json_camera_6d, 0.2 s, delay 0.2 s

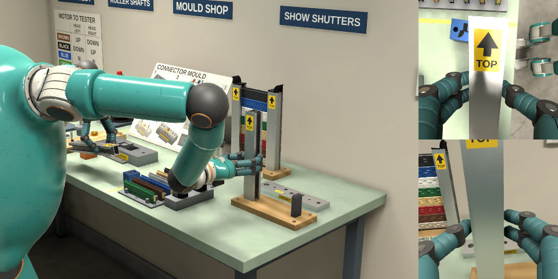R 113 52 1608, 77 -20 60, 64 23 -74, 36, tips 0 -27 145, 12 26 147, -12 26 146. L -331 26 1818, 16 98 12, -74 20 -64, 22, tips 0 18 144, 12 -21 146, -12 -21 146. Base. Camera 652, 0 -96 -29
{"right": {"position": [0.113, 0.052, 1.608], "rotation": [-0.003, -0.952, -0.305, 0.635, 0.234, -0.736], "gripper": 0.036, "thumb": [0.000, -0.027, 0.145], "index": [0.012, 0.026, 0.147], "middle": [-0.012, 0.026, 0.146]}, "left": {"position": [-0.331, 0.026, 1.818], "rotation": [0.652, -0.019, -0.758, -0.740, 0.202, -0.641], "gripper": 0.022, "thumb": [0.000, 0.018, 0.144], "index": [0.012, -0.021, 0.146], "middle": [-0.012, -0.021, 0.146]}, "base": [0.000, 0.000, 0.000]}

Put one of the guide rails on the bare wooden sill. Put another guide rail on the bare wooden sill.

{"right": {"position": [0.093, 0.055, 1.593], "rotation": [-0.003, -0.952, -0.305, 0.642, 0.232, -0.731], "gripper": 0.074, "thumb": [0.000, -0.046, 0.145], "index": [0.012, 0.045, 0.147], "middle": [-0.012, 0.045, 0.146]}, "left": {"position": [-0.257, -0.025, 1.769], "rotation": [0.558, -0.254, -0.790, -0.774, 0.185, -0.606], "gripper": 0.007, "thumb": [0.000, -0.007, 0.133], "index": [0.012, 0.003, 0.136], "middle": [-0.012, 0.005, 0.134]}, "base": [0.000, 0.000, 0.000]}
